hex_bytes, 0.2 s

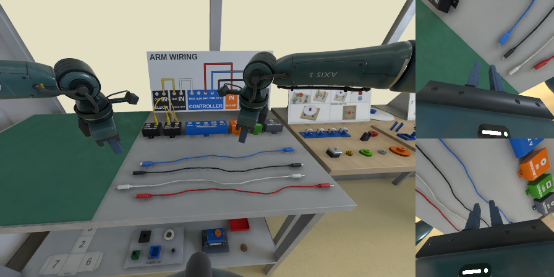R 113 274 394, 1 97 23, 33 -22 92, 21. L -269 279 348, -10 97 24, 51 25 -82, 21. Base. Camera 376, 0 59 81, 100 0 0

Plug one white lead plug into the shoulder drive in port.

56577586D87062E64CD007F795382B77764D9C6CF5800800800
